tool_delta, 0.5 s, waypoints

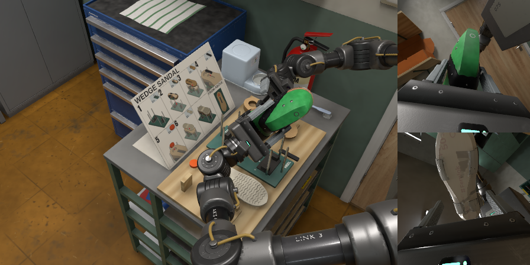R 212 717 745, -24 -29 -93, 63 68 -38, 100. L 201 683 669, 79 -37 49, 59 69 -43, 71. Base. Camera 1096, 0 74 67, 100 0 0

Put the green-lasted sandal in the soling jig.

R500500550501500500500 L501500501500500500492 B500500500
